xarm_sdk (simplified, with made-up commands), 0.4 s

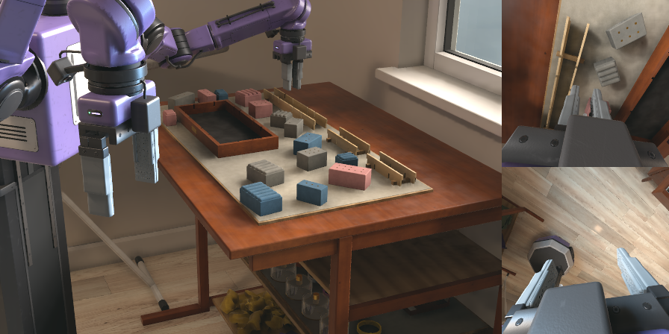R 476 -488 319, 0 0 -100, 0 -100 0, 94. L 278 696 114, 0 -1 -100, -62 -78 1, 20. Base. Camera 929 -1200 679, -35 86 -37, 93 38 -1
right.set_servo_cartesian([476.4, -488.4, 319.4, -180.0, 0.0, 0.0])
right.set_gripper_position(850)
left.set_servo_cartesian([278.1, 695.9, 113.6, 179.6, -0.5, -38.6])
left.set_gripper_position(182)
base.move(0.0, 0.0, 0.0)

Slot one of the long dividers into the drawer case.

right.set_servo_cartesian([476.6, -488.6, 318.9, -180.0, 0.0, 0.0])
left.set_servo_cartesian([243.9, 763.6, 66.9, 179.9, 0.0, -44.5])
